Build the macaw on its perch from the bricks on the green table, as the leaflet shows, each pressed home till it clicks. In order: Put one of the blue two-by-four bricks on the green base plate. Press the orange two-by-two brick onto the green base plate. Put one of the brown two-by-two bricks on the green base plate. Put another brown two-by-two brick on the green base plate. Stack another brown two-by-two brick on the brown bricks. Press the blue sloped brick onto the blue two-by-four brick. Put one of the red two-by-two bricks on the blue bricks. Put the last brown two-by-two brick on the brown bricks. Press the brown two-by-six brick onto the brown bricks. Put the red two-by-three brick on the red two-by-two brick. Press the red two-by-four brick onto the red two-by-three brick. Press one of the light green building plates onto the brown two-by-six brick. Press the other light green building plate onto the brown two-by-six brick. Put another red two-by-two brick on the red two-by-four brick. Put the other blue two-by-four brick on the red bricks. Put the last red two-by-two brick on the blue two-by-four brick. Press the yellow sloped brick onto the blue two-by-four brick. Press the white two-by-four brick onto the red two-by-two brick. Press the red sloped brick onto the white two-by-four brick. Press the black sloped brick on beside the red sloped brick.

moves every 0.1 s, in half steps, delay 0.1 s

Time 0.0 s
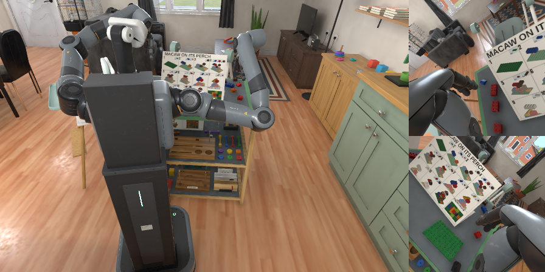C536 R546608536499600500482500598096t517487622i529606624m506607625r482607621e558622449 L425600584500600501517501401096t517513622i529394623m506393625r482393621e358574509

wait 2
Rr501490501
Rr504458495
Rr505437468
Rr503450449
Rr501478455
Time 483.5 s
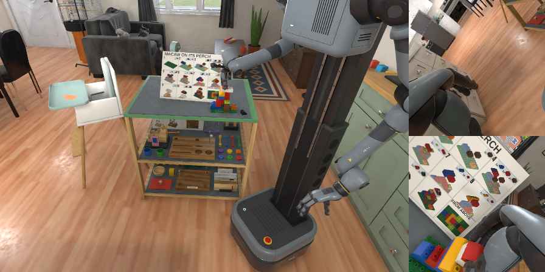C536 R530638566505600499499501600032t516519624i525568626m506568625r486543557e615566551 L620709404489597479599509490096t517513622i529394623m506393625r482393621e663576411

Rt501489500i501515499m500515500r500498507
Rt501494500i501509500r500499505
Rr500499504
Rt500501500
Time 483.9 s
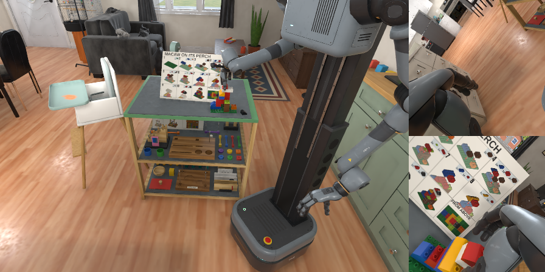C536 R530638566505600498499502600059t517508623i527584625m506583625r487541564e615566551 L620709404489597479599509490096t517513622i529394623m506393625r482393621e663576411

hold
hold
R500494500
R500482500
R504462498e507490507
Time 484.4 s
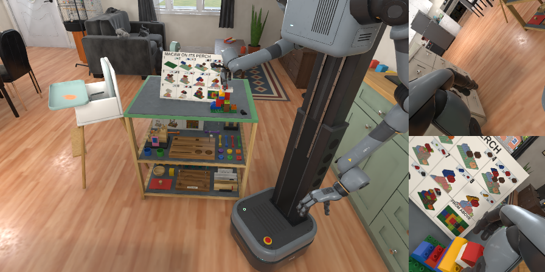C536 R530637566505600498499502600059t517509623i527585625m506585625r487540566e616566551 L620709404489597479599509490096t517513622i529394623m506393625r482393621e663576411

R508436491e515484510
R516426475502498501500e524482503
R525428452502494501500e532480494
R528464433500492500500e526486488
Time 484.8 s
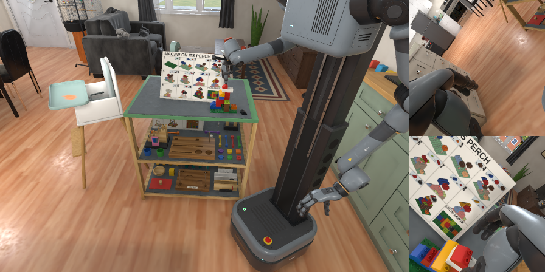C536 R532626564504600499498501600059t517509623i527585625m506585625r487540566e619563552 L620709404489597479599509490096t517513622i529394623m506393625r482393621e664576411

R521522421500490500500e512498484
R518566419499488502500e503508483
R523582425499488502500e503506483
R540580433499488502500e511498486
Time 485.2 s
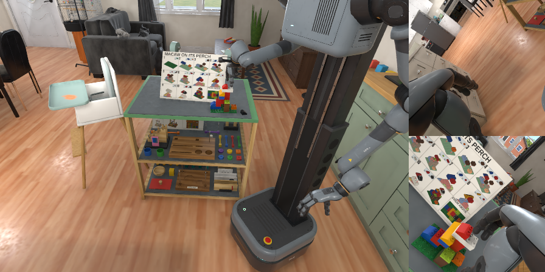C536 R537627548503600500491501600059t517509623i527585625m506585625r487540566e623562549 L620709404489597479599509490096t517513622i529394623m506393625r482393621e664576411

R557574436499486502500e510488506
R572570441499488502500e508480521
R584564449499488502500e513478513
R582564471499488502500e519476507
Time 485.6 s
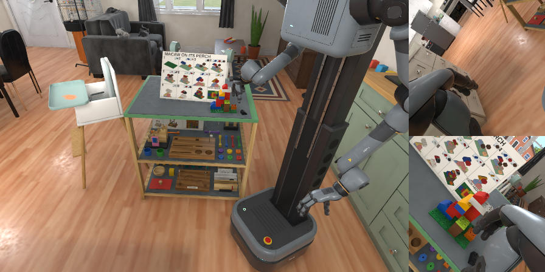C536 R548644534502600500482500598059t517509623i527585625m506585625r487540566e624560549 L620709403489597479599509490096t517513622i529394623m506393625r482393621e664576411

R570568506499490502500e513480513
R544564542499494502500e501482522
R510550575499496502500e490486531
R487534584e484490533
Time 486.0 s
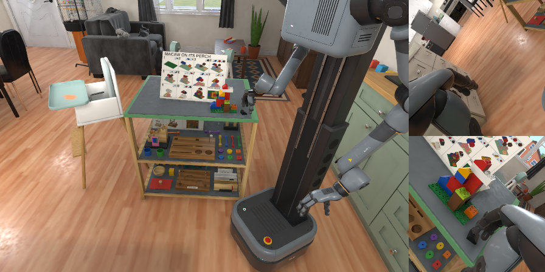C536 R563658534501600500475500597059t517509623i527585625m506585625r487540566e626556552 L620709403489597479599509490096t517513622i529394623m506393625r482393621e664576411

R481524575e485494528
R484514556
R489508533
R495504516
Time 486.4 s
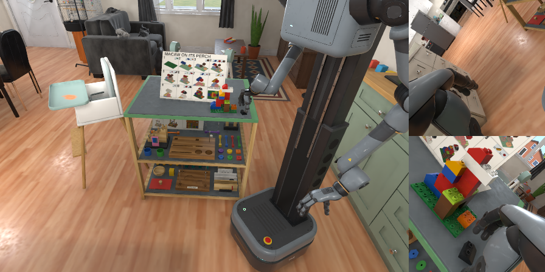C536 R560664550500600500474500597059t517509623i527585625m506585625r487540566e623555558 L620708404489597478599509490096t517513622i529394623m506393625r482393621e664576411

hold
R499500502
hold
hold
R502508504t500506500i500495500m500495500
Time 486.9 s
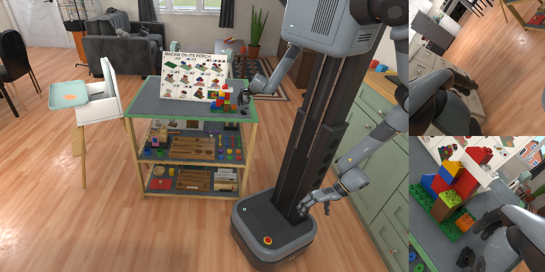C536 R559664552500600500474500597059t517509623i527585625m506585625r487540566e623555558 L620709404489597479599509490096t517513622i529394623m506393625r482393621e664576411

R504520505500502500500
R505530503i500495500m500495500
R503536502500502500500t500504500i500495500m500495500
R502534501t500504500i500495500m500495500
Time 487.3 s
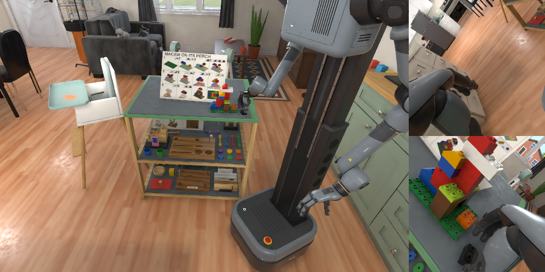C536 R560669553500600500475500597048t517515623i527580625m506579625r487540566e622557557 L620709404489597479599509490096t517513622i529394623m506393625r482393621e664576411

R500526500i500495500m500495500
R500514500t500503500i500495500m500495500
Rt500503500i500495500m500495500
Rt500503500i499495500m500495500
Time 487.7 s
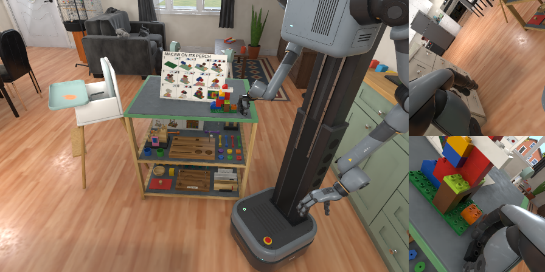C536 R560673553500600500476500597038t517518623i526573625m506573625r487540566e620560555 L620709404489597479599509490096t517513622i529394623m506393625r482393621e664576411

Rt500504500i499494500m500495500
Rt500504500i499494500m500495500
Rt500505500i499493500m500495500
Rt500505500i499492499m500495500
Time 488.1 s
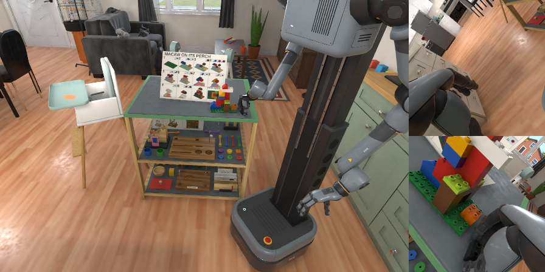C536 R560673553500600500476500597032t517520624i526569625m506567625r487540566e620560555 L620709404489597479599509490096t517513622i529394623m506393625r482393621e664576411

Rt500501500i499491499m500499500
Ri499491499
R501502498t501512498i499494498m500494498r500500499
R502492497t502525494i499489496m500488495r500500497
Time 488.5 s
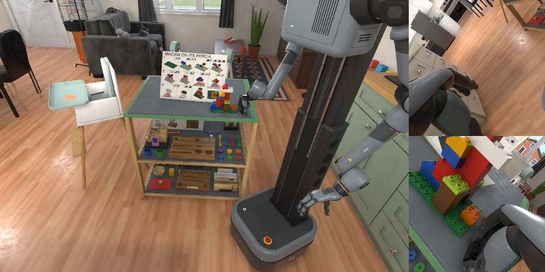C536 R560673553500600500476500597029t517519624i525564626m506565625r487540566e620560556 L620709404489597479599509490096t517513622i529394623m506393625r482393621e664576411

R502476497t503534489i499484494m500485493e507484511
R497448493r500500497e515472514
R491424480t504533489i499483494m500485493r500500497e521466511
R482412458r500500497e522474502
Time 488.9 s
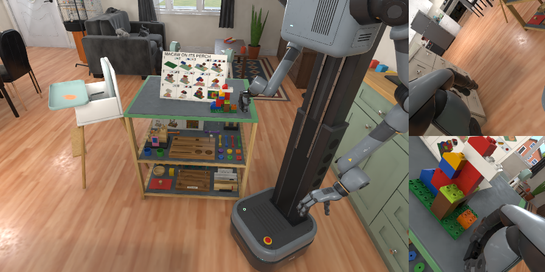C536 R560665552500600500476500597025t516522623i525564625m506564624r487540563e622557557 L620708404489597479599509490096t517513622i529394623m506393625r482393621e664576411

R473408438500502500500r500500497e519490493
R467406432500506500500e514504481
R464404437502510501500r500501497e509512475
R456404461502514501500e500518477
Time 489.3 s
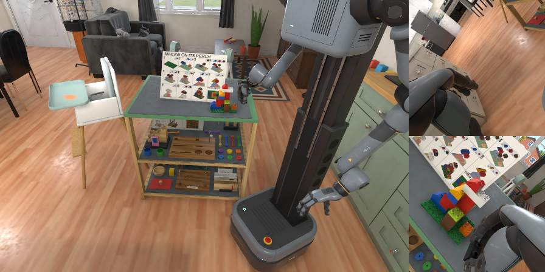C536 R554646539500600500478500598025t516522624i525564625m506564624r487540559e626553556 L620709404489597479599509490096t517513622i529394623m506393625r482393621e664576411

R447408490500518500500e493524481
R447436540498518499500r500501499e488520493
R449466581500518500500e484512507
R457486603500516500500e484504514
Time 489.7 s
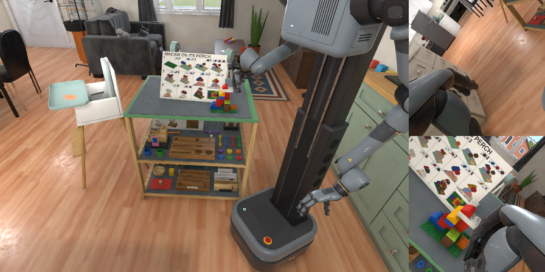C536 R543629541500600500491500600025t516522624i525564625m506564624r487542557e625557552 L620709403489597479599509490096t517513622i529394623m506393625r482393621e664576411

R465496601500514500500e484502514
R482498578502512501500e493498512
R497500554502508501500
R505506534
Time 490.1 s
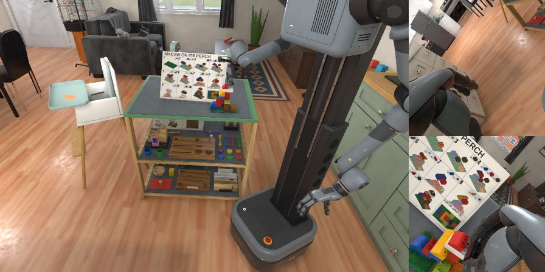C536 R537628560500600499501501600025t516522624i525564625m506564624r487542557e622558555 L620708404489597478599509490096t517513622i529394623m506393625r482393621e664576411

R503510521
R501508510
hold
R500502500
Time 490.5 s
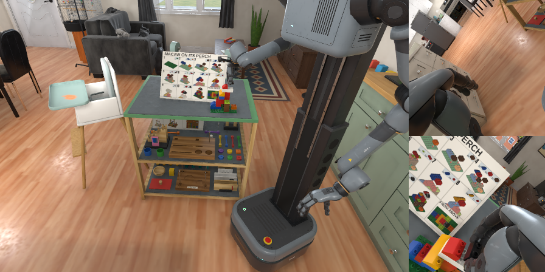C536 R538630564500600500501500600025t516522624i525564625m506564624r487542557e623557556 L620709404489597479599509490096t517513622i529394623m506393625r482393621e664576411

hold
hold
hold
R503502507499498502500
R505504510497498501500
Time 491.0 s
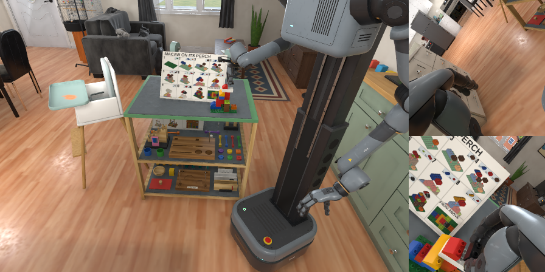C536 R538630564499600500501500600025t516522624i525564625m506564624r487542557e623557556 L620709404489597479599509490096t517513622i529394623m506393625r482393621e664576411

R504508509497498501500
R501512503
R500516500
R501520498
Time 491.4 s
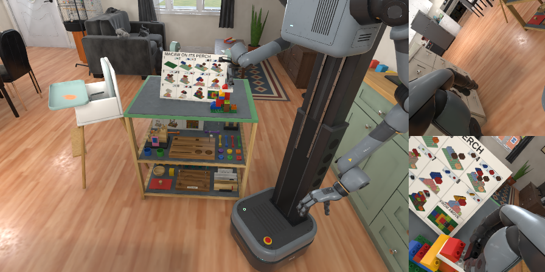C536 R538632566499600498500502600025t516522624i525564625m506564624r487542557e624555556 L620709404489597479599509490096t517513622i529394623m506393625r482393621e664576411

R498522499
R496518500
R497514498
R496510495
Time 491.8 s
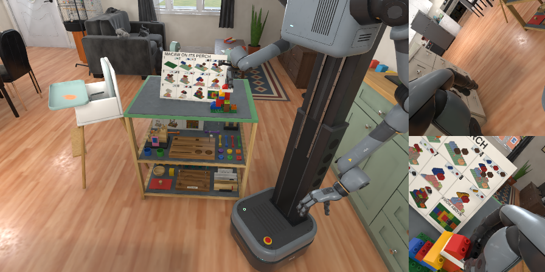C536 R538636566499600498500502600025t516522624i525564625m506564624r487542557e623557555 L620709404489597479599509490096t517513622i529394623m506393625r482393621e664576411

R496506495
R499502494t505533489m500485494r500501499
R500504500
R499506506e496496510
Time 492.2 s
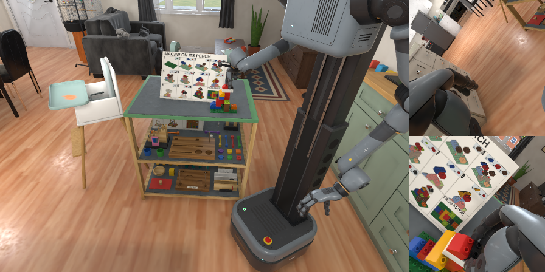C536 R538637565499600498500502600025t516522623i525564625m506564624r487542557e622558555 L620709404489597479599509490096t517513622i529394623m506393625r482393621e664576411

R499506509e496494510
R499502509
hold
R499502502
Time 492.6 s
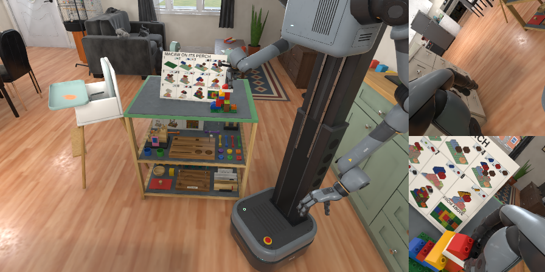C536 R538637566499600498500502600025t516522623i525564625m506564625r486543556e622557556 L620709404489597479599509490096t517513622i529394623m506393625r482393621e663576411

R499504497
R499508497
R501514498
R501518498
